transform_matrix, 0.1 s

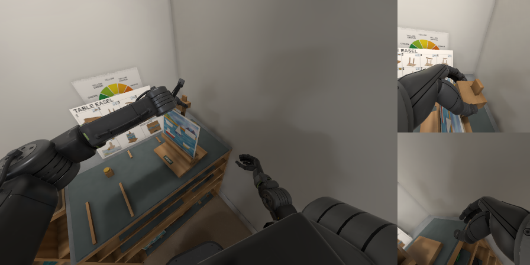R 380 -323 135, 82 48 -31, 51 -86 -1, 24, tips 13 21 104, 17 57 106, 3 58 105, -11 58 102, -23 60 92. L 624 -130 332, 31 -68 -67, -91 -42 1, 51, tips 13 -5 105, 20 -69 105, 5 -69 105, -9 -36 47, -18 -35 43. Base. Head -20 45. Camera 129 -30 650, 66 -25 -71, -35 -94 0
right matrix: 0.273 0.506 0.818 0.380 0.146 -0.863 0.484 -0.323 0.951 -0.013 -0.310 0.135; gripper: 0.024; thumb: 0.013 0.021 0.104; index: 0.017 0.057 0.106; middle: 0.003 0.058 0.105; ring: -0.011 0.058 0.102; little: -0.023 0.060 0.092
left matrix: 0.291 -0.906 0.307 0.624 -0.601 -0.422 -0.679 -0.130 0.745 0.013 -0.667 0.332; gripper: 0.051; thumb: 0.013 -0.005 0.105; index: 0.020 -0.069 0.105; middle: 0.005 -0.069 0.105; ring: -0.009 -0.036 0.047; little: -0.018 -0.035 0.043
base: 0.000 0.000 0.000
head: -0.357 0.785

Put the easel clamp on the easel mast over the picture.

right index: 0.018 0.057 0.106; little: -0.023 0.059 0.092
left matrix: 0.292 -0.906 0.307 0.621 -0.600 -0.423 -0.679 -0.125 0.745 0.015 -0.667 0.308; gripper: 0.036; thumb: 0.014 -0.023 0.104; index: 0.020 -0.060 0.104; middle: 0.005 -0.063 0.104; ring: -0.009 -0.035 0.047
